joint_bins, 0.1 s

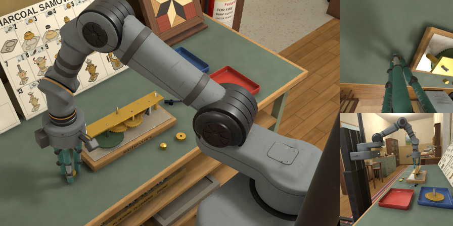R joints -12 -10 55 101 -7 28 -38, 567 180 21, 0 0 -100, 81 -59 0, 26. Torso joints 782. Base. Camera -181 618 1017, 50 -54 -67, -70 -71 5

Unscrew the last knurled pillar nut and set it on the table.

128 128 129 127 128 128 128 38 128 128 128 128
